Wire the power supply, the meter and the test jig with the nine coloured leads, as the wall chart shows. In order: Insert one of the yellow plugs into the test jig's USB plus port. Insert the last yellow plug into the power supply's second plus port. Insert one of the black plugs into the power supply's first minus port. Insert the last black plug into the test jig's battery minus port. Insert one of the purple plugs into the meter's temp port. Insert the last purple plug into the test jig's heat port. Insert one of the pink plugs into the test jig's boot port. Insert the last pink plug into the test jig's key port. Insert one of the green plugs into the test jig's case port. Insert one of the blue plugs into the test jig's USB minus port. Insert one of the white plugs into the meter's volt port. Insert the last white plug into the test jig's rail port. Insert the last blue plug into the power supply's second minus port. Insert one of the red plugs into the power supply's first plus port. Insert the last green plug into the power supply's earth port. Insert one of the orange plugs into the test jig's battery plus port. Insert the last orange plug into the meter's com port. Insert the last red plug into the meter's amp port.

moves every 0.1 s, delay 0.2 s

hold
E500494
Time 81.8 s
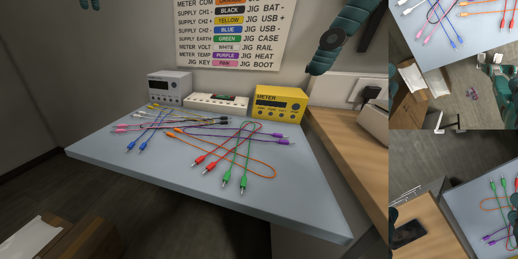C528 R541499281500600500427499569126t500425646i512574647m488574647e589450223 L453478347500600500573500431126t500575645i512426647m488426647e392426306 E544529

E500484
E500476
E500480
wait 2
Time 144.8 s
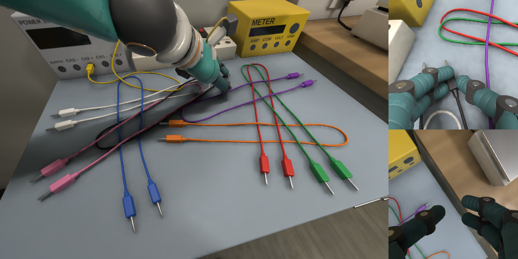C551 R577498345526594523594481472019t500482645i512518647m488517647e619455286 L516552334553567552543532415004t500512646i512493647m488488647e426476276 E485552

L500501500t500471481i500519488m500528485
L500497500i500516491m500530484
L500494501t500475484i500514492
L500489501t500479488i500510495m500527486
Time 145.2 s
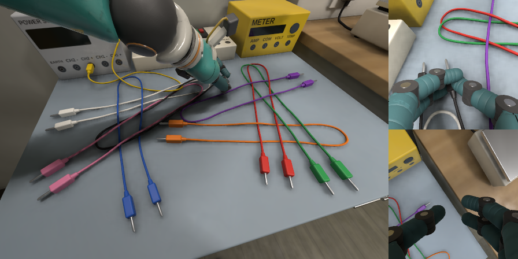C551 R577498345526594522594481472019t500482645i512518647m488517647e619455286 L516553334553567552543532415000t500506643i512503641m488488647e426476276 E485552

L500487500t500485492i500505497m500523489
L500486500t500491496i500501500m500518492
L500486500t500491496
L501488500
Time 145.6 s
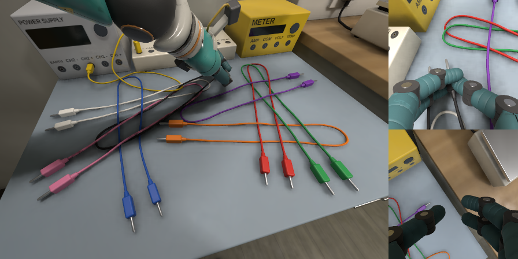C551 R577498345526594523594481472019t500482645i512518647m488517647e619455286 L516548334553567552543532416000t500507643i512502642m488488647e425473276 E485552

L500492500
L500496500
L500498500
hold
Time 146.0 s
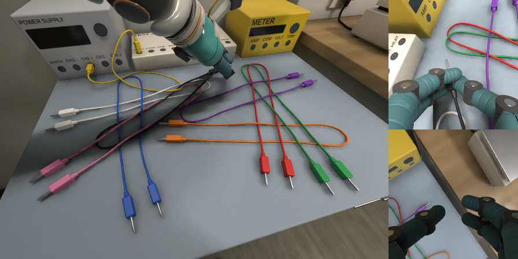C551 R577498345526594523594481472019t500482645i512518647m488517647e619455286 L516544334553567552543532416000t500508644i512502643m488488647e424469277 E485552

hold
L499490500499499501500
L497478500499497502500
L491463499498493505500t500488495i500504498m500519491
L484454497497489507500t500490496i500503499m500518492
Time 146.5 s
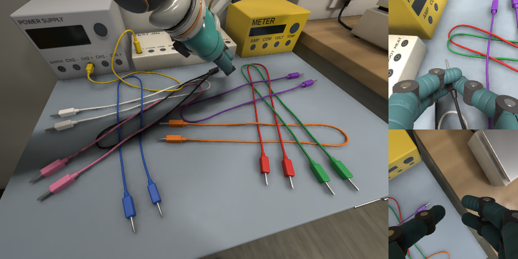C551 R577498345526594522594481472019t500482645i512518647m488517647e620455286 L515541334551568552544532416000t500508644i512502643m488488647e424467277 E485552

L475449497497487509500t500488495i500504498m500519491
L467453495497485510500t500485492i500506496m500522489e496446492
L458466494498482511500t500481490i500508495m500524488e495456491
L450479494499480512500t500478488i500510494m500526486e494468491
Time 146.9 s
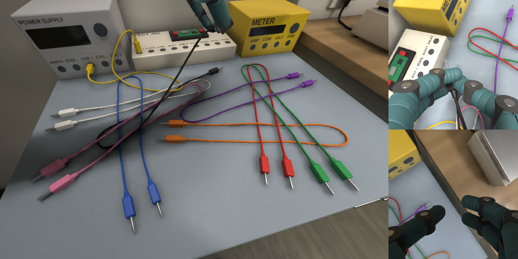C551 R577498345526594523594481472019t500482645i512518647m488517647e619455286 L506522333535574557553535423000t500508644i512502643m488488647e423448277 E485552

L446491494500479513500t500476486i500512493m500529484
L444497494502479513500t500474483i500514491m500531482
L444504494504479512500
L445510494506480512500m500532482
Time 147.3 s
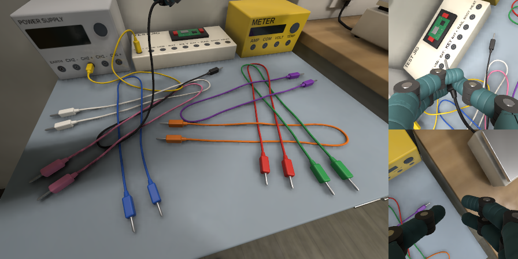C551 R577498345526594523594481472019t500482645i512518647m488517647e620455286 L484514331503578563567545441000t500507644i512504642m488488647e420434273 E485552

L449521494507481512500t500475484i500513492e502511504
L455533495508482511500e508522509
L464544497508484510500
L472552498508486509500
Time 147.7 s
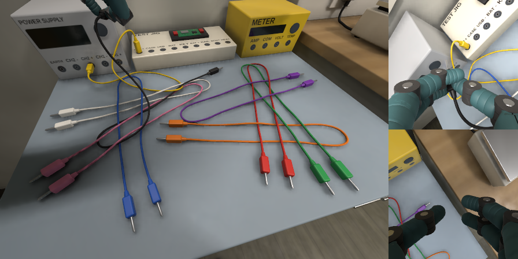C551 R577498345526594523594481472019t500482645i512518647m488517647e620455286 L461520328473570566571561465000t500507643i512504641m488488647e418435272 E485552

L481552500507489507500
L488545502505492505500
L493534503503496503500t500477486i500511493m500531482
L497523504i500512493m500532482
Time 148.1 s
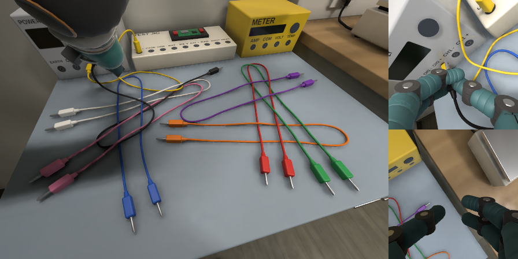C551 R577498345526594523594481472019t500482645i512518647m488517647e620455286 L449540328453558567568572486000t500507643i512504641m488488647e423452277 E485552

L500512503501500500500m500531482
L500504501t500482491i500507496m500527486
Lt500488495i500503499m500523489
Lt500492497i500501500m500520491
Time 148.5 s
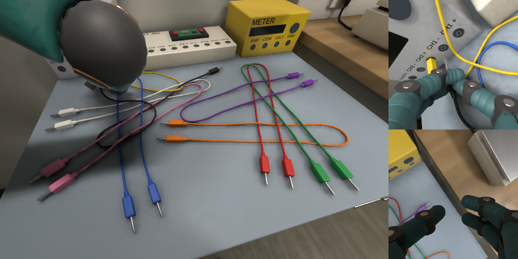C551 R577498345526594523594481472019t500482645i512518647m488517647e620455286 L448548330450555567567573489000t500507644i512504642m488488647e427462278 E485552

L500500500499500500500t500491496
L500500502t500489495
L499499505498500499500
L499499506498501499500
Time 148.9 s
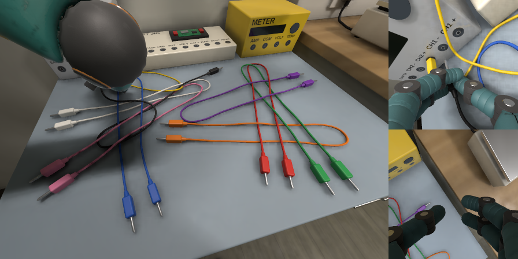C551 R577498345526594523594481472019t500482645i512518647m488517647e620455286 L448548330450556566567573489000t500509645i512503643m488488647e427462278 E485552

L499499506
L499500505
L499500505
L499500505
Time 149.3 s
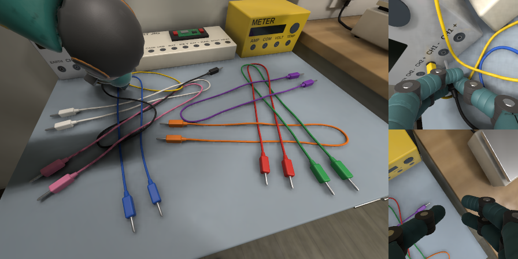C551 R577498345526594523594481472019t500482645i512518647m488517647e620455286 L448548332451557566568573487000t500509645i512503643m488488647e426461278 E485552

L499500505
L499500505
L499500504
L499500504
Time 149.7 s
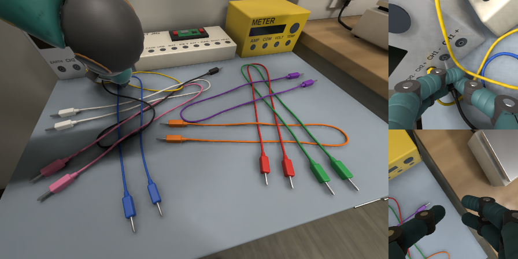C551 R577498345526594523594481472019t500482645i512518647m488517647e620455286 L447548334451557566568572487000t500509645i512503643m488488647e426461278 E485552

L499500505
L498500506t500485493m500516494
L498500504
Lt500482490i500505497m500518492
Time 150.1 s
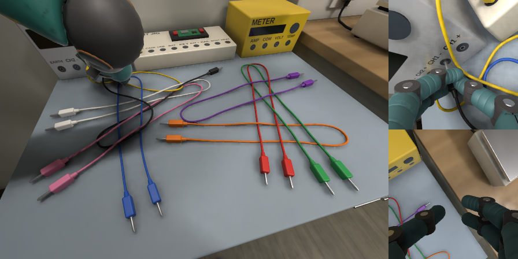C551 R577498345526594523594481472019t500482645i512518647m488517647e619455286 L447548336451557566568572487000t500509645i512503643m488489647e426462278 E485552

L500500500500500500500t500478487i500509495m500523489
L500501500
hold
hold
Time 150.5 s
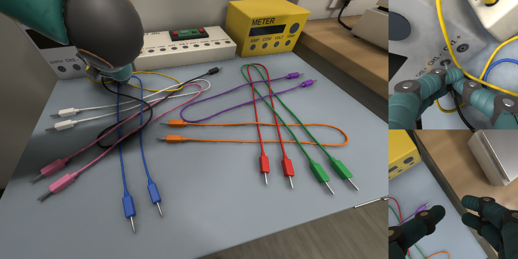C551 R577498345526594523594481472019t500482645i512518647m488517647e620455286 L447548336451558566568572487000t500507644i512503642m488488648e426462278 E485552

hold
hold
L499500502t500484492i500505498m500520492
L498500507t500482491i500505497m500521491
L496499510t500479488i500508495m500523489
